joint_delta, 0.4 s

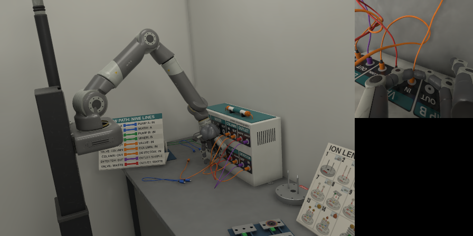R joints -16 49 -17 108 -29 18 -74, 622 -73 81, 20 -31 -93, -12 93 -34, 0, tips 0 -12 159, 30 97 175, 0 8 161, -30 97 175. Torso joints 960. Base. Camera -117 -1414 689, 36 90 -25, 91 -39 -11

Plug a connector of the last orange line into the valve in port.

R507503507483498506493500t500522483i500499501m500467473r500499501 B500500500
